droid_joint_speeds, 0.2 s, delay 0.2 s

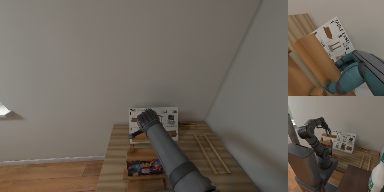R joints 7 -29 29 125 -8 56 20, 340 101 341, -12 -21 -97, 99 1 -12, 31, tips 13 16 105, 18 59 105, 3 59 105. Torso joints 528. Base. Camera 28 154 781, 84 -5 -53, -5 -100 0

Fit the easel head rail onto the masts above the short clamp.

[-0.01, -0.01, 0.05, 0.09, 0.00, -0.07, 0.07, 0.80, 0.000, 0.000, 0.000, 0.000, 0.000, 0.000, 0.000, 0.000, 0.000, 0.000, 0.000, 0.000, 0.00]
